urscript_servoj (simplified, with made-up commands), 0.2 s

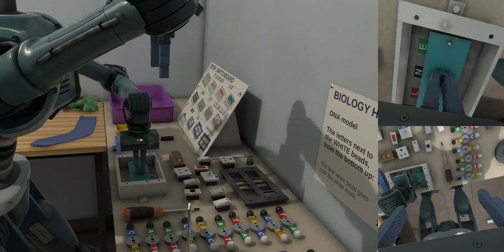R joints 120 25 -86 106 -59 98 -96, 349 -50 389, 0 0 -100, 0 -100 0, 110. L joints 56 36 -84 122 -121 92 -6, 318 98 48, 1 0 -100, -100 0 -1, 7. Torso joints 405. Base. Camera 203 -884 562, 24 90 -35, 97 -25 4
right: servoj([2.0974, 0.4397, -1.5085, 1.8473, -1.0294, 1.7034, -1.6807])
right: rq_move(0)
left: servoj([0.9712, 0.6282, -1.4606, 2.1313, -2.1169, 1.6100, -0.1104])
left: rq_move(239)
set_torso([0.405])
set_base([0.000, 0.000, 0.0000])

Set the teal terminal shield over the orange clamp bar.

right: servoj([2.0965, 0.4398, -1.5090, 1.8459, -1.0301, 1.7036, -1.6823])
left: servoj([0.9650, 0.6280, -1.4660, 2.1232, -2.1260, 1.6008, -0.1145])
left: rq_move(255)
